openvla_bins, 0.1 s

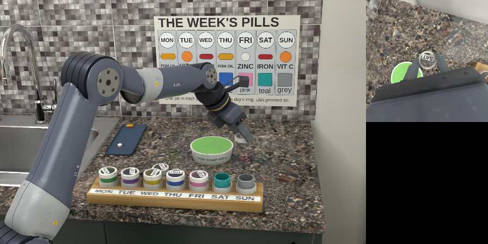R 160 32 1401, 53 63 56, 48 32 -82, 45. Base. Camera 1535, -4 -92 -39

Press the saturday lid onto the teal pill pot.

121 132 113 129 131 130 95 128 128 128
